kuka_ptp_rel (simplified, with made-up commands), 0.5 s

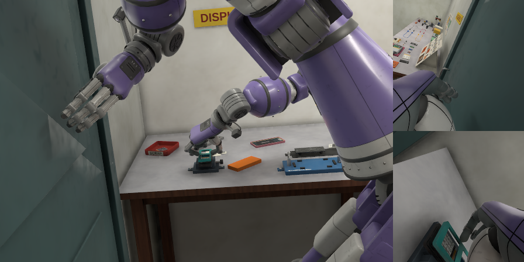R joints 14 48 -25 129 -10 -73 29, 381 -296 46, 9 -49 -87, 98 18 0, 21, tips 17 22 107, 17 71 108, 6 45 63, -10 42 56. L joints -10 147 30 140 67 -96 -138, 459 302 361, 80 23 -55, 32 -95 7, 96, tips 15 12 123, 21 -106 124, 4 -106 125, -13 -107 122. Torso joints 408. Base. Camera 27 1064 545, 25 -92 -29, -97 -24 -9

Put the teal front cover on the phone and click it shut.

R: PTP_REL {A1 -0.47, A2 -0.07, A3 -0.95, A4 -1.16, A5 -2.27, A6 1.67, A7 2.19}
R: GRIP(5.9)
L: PTP_REL {A1 -0.05, A2 0.02, A3 0.00, A4 -0.03, A5 -0.01, A6 0.01, A7 0.02}
